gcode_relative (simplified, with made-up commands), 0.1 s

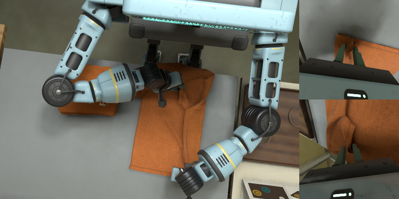R 281 20 835, -1 55 -84, 33 -79 -52, 22. L 613 82 835, 0 8 -100, -6 -100 -8, 25. Base. Camera 476 -81 2002, -11 -1 -99, -12 99 0

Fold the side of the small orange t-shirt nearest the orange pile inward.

T1 G91 G1 X-0.6 Y-6.2 Z2.6 A0.0 B0.0 C0.0 S25.4
T2 G91 G1 X0.6 Y-6.6 Z1.8 A-0.5 B0.2 C-0.2 S29.5
